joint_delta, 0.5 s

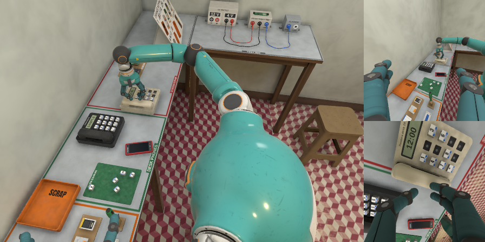R joints 92 75 -58 84 -87 100 1, 542 -359 103, -8 -2 -100, -86 -50 7, 23, tips 0 -21 145, 12 19 146, -12 19 146. L joints 42 63 63 129 -60 87 -91, 326 286 421, 57 -81 -17, -82 -55 -14, 126, tips 0 75 145, 12 -74 147, -12 -74 147. Torso joints 412. Base. Camera 103 334 879, 18 -61 -77, -96 -29 0

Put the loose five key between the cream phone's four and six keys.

R552376490632500500220499t500500500i500499500m500500500 B500500500
